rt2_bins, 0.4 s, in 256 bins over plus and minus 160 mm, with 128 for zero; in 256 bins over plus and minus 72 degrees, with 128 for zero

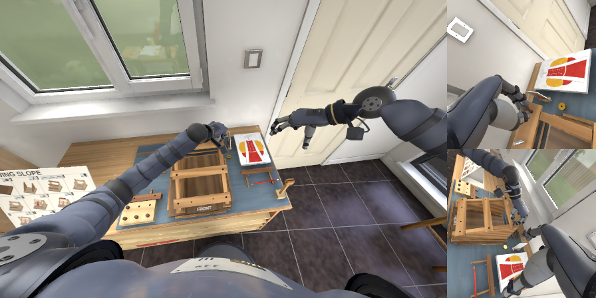R 495 -182 1171, 5 13 -99, 37 92 14, 96, tips 15 -12 123, 24 106 124, 7 107 125, -10 40 66, -22 39 60. L 597 76 1018, 26 5 -96, -83 53 -19, 6, tips 15 -35 124, 24 -56 126, 7 -57 125, -10 -42 56, -22 -42 51. Base. Head 6 52. Camera 126 7 1559, 61 7 -79, 11 -99 0

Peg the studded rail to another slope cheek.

0 128 128 128 128 128 128 0 128 128 128 128 128 128 128 128 128 128 128 128 128 128 128 124 127 123 131 114 128 255 128 128 128 128 128 128 128 128 128 128 128 128 128 128 128 128 128 128 128 128
